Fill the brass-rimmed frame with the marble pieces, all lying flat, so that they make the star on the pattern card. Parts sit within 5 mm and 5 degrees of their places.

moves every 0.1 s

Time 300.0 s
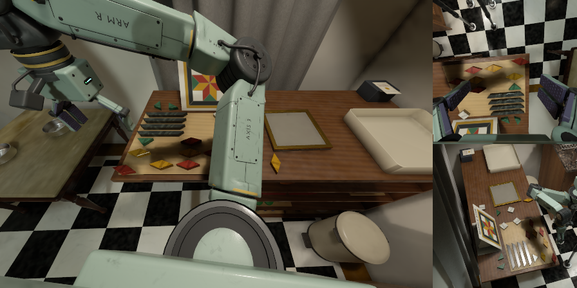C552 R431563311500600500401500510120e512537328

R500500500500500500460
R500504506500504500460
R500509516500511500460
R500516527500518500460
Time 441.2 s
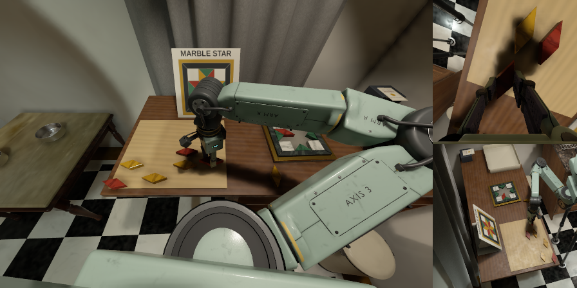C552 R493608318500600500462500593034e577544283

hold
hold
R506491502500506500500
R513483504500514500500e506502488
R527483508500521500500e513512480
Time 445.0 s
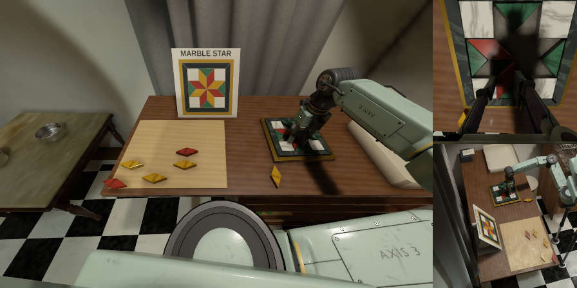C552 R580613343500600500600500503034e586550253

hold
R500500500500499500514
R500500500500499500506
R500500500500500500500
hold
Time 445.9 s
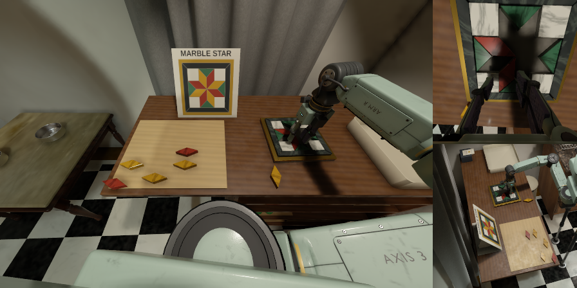C552 R579608341500600500600500507045e586547251

R476486468500494500500
R473492463500494500500
R471497461499494501500
R470499460499493501500
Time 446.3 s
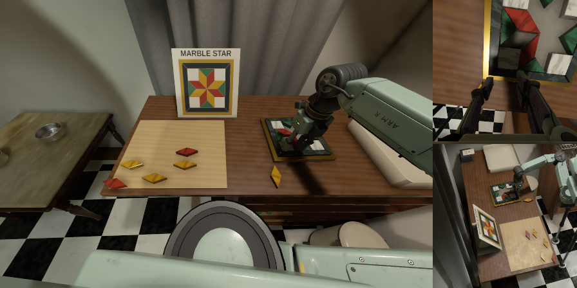C552 R568604326501600501599499515045e584544237

R470501461499493501500
R472503463499494501500
R476506469499495501500
R482510477500495501500
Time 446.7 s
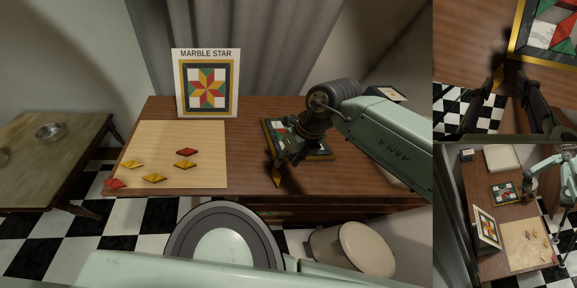C552 R556605311501600500597499524045e581544224

R489512486
R495512493
R499509499
R500506501499499500500
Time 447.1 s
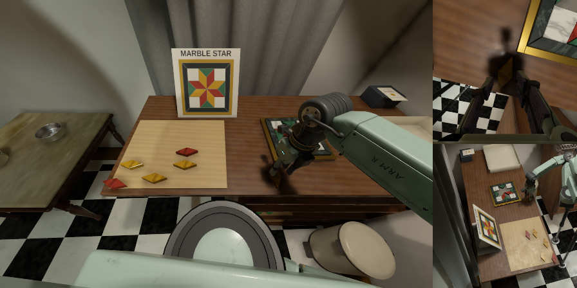C552 R553609307500600501596500527045e581547221

R500503500
R500501500500500500500
hold
hold
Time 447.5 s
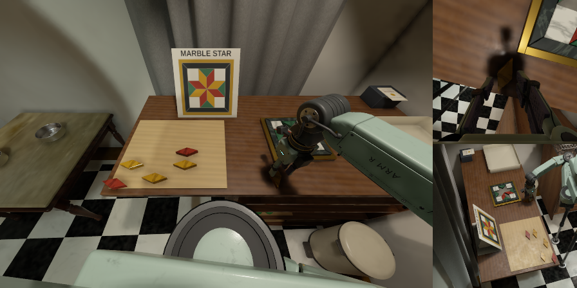C552 R553610307500600500596500528045e581547221

R500507500
R500514500
R500516500
R500514500
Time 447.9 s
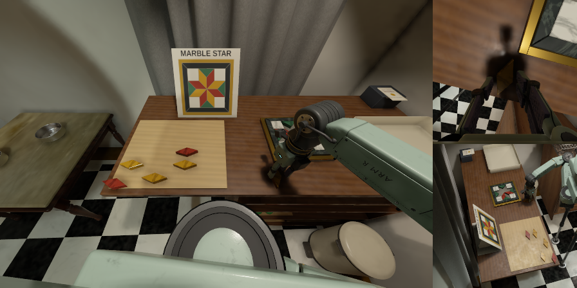C552 R553615307500600500596500528045e582549222

R500509500
R500505500
hold
hold
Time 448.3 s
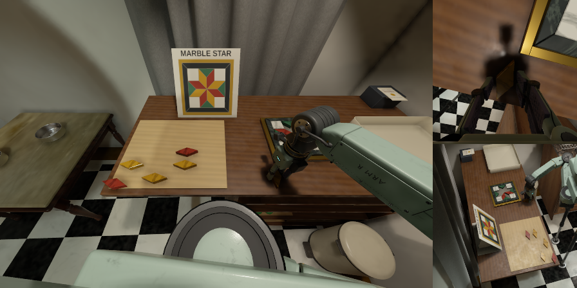C552 R553618307500600500596500528045e583550222

R500500500500500500460
R500500500500500500460
R500500500500500500460
R500500500500500500460
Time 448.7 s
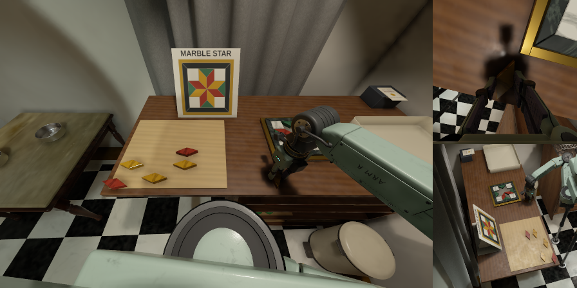C552 R553618307500600500596500528034e583550222

hold
hold
R500499500
R500493500
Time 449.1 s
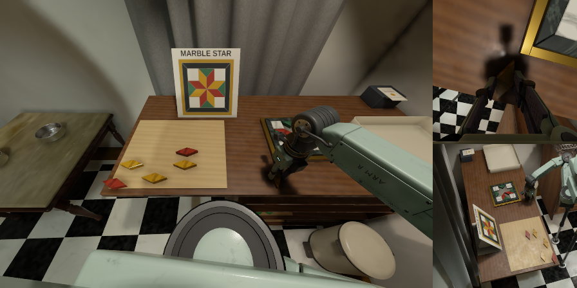C552 R553617307500600500596500528034e583550222

R500487500
R500483500
R500483500
R500487500
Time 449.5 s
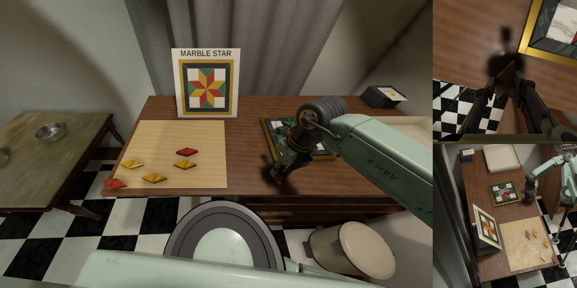C552 R553611307500600500596500528034e582547221

R500492500
hold
hold
hold
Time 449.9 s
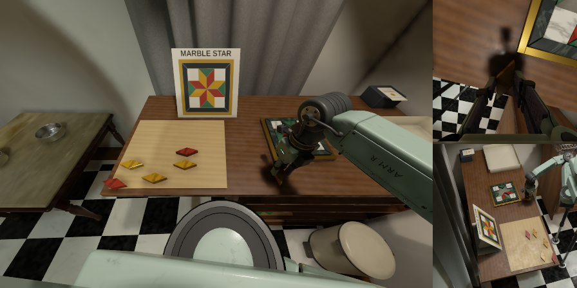C552 R553609307500600500596500528034e581546221

R504490504500496500500
R510481509500493500500
R520481519500490500500
R528487529500488500500
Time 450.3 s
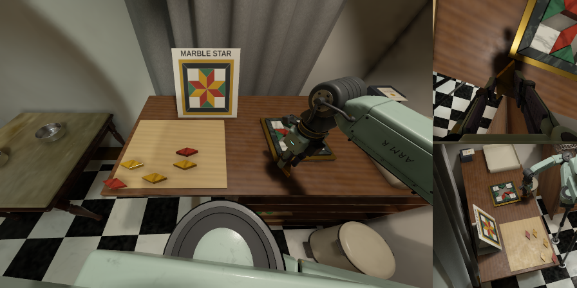C552 R559603313500600500592500539034e582546224

R534493535500487500500
R536496537500486499500
R537499536500486499500
R537500537501486499500
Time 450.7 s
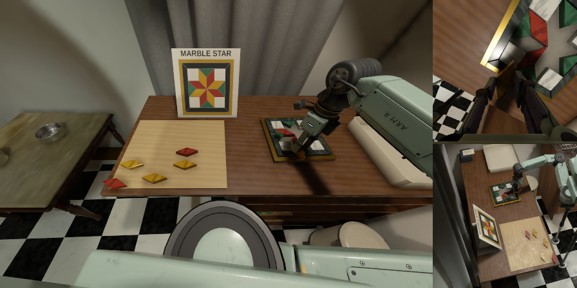C552 R575601328499600499582501557034e586549238

R537501537501486499500
R534503534501486499500
R528507529501488499500
R521512521501491499500
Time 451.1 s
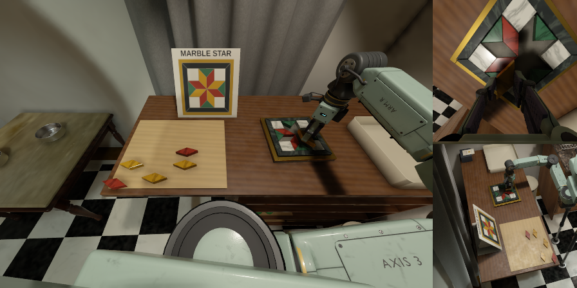C552 R588603342499600500570501571034e587553251

R512513512500495499500
R504512504500498499500
R500508500
R500505499
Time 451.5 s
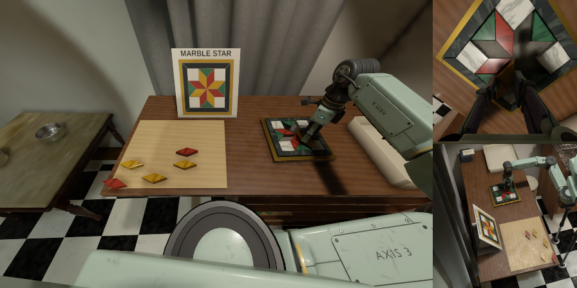C552 R590608344500600500568500573034e588555254

hold
hold
hold
R500502500
R500504500
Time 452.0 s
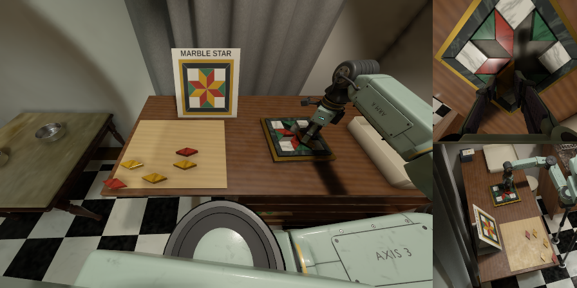C552 R590609344500600500568500573034e588556254

R500506500
R500507500
R500507499
R500506499
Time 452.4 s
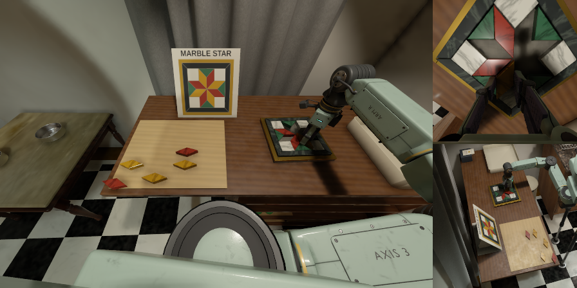C552 R590612343500600500568500573034e588557254

R500504499
R500502499
R500501500
hold
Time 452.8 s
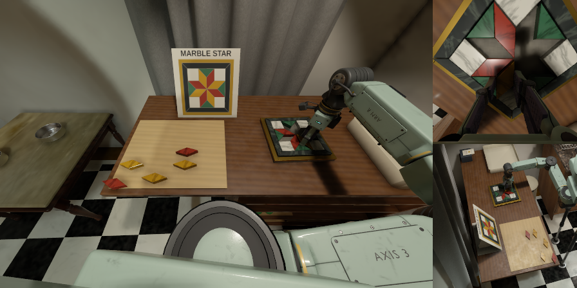C552 R590613343500600500568500573034e588558253

hold
hold
R500500500500500500515
R500500500500500500506
hold
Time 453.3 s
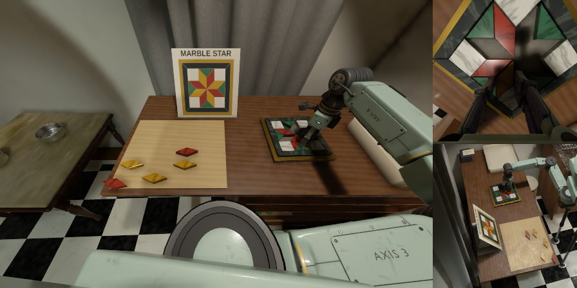C552 R590613343500600500568500573040e588558253

hold
R498494499500499500505
R494483498
R483476495500498500500
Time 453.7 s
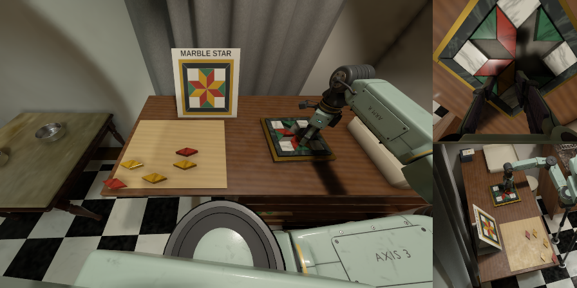C552 R589610343500600500567500574044e588556253

R468476491500497500500
R456483489500497500500
R450491487500497500500
R447496486500497501500
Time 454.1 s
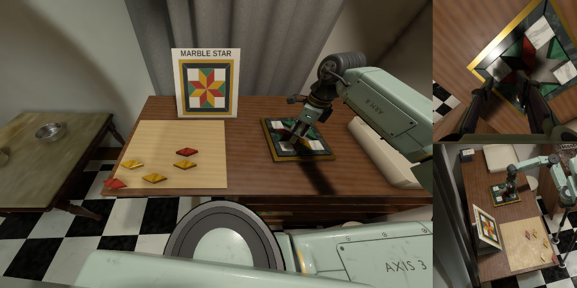C552 R571602338501600500564499577045e587551250

R446499486500496501500
R444500485499496501500
R444500485499497501500
R446500486500497501500
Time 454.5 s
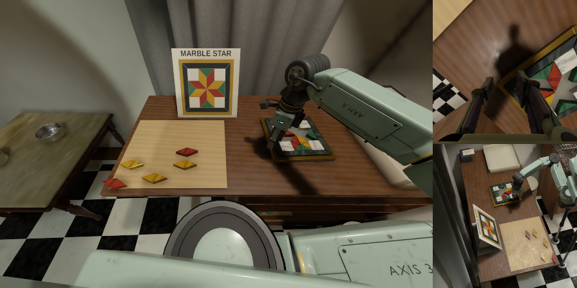C552 R548602332501600500560500580045e586548250

R446501486500496501500
R446500486500496501500
R444500485499496501500
R445500486499497501500e497503532
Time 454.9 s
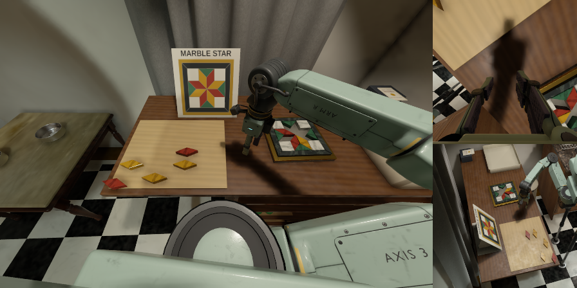C552 R525602326501600500555499583045e584543258

R445500486500497501500e495505537
R445501486500496501500e490498539
R446500486500496501500e487501545
R446500486500497501500e482500549
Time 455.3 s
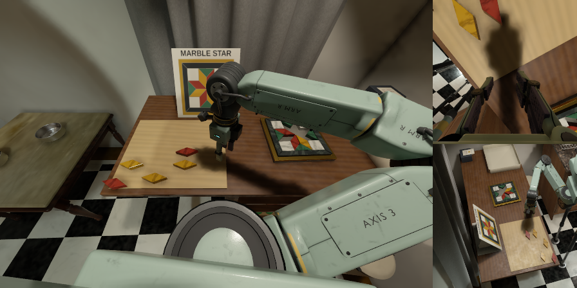C552 R501602320501600501551499586045e580544275

R446500486499497501500e477500553
R446500486499496501500e471500554
R445500486500496501500e464504557
R446500486500497501500e458503554
